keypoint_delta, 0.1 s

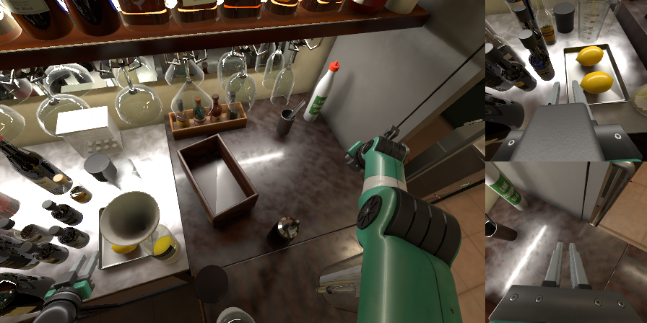R 392 578 369, 27 84 47, 68 18 -71, 12. L -376 720 93, -22 67 71, 96 0 29, 24. Base. Camera 805, 7 86 51, 100 -8 0

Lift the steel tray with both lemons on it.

L496507508 B500500500
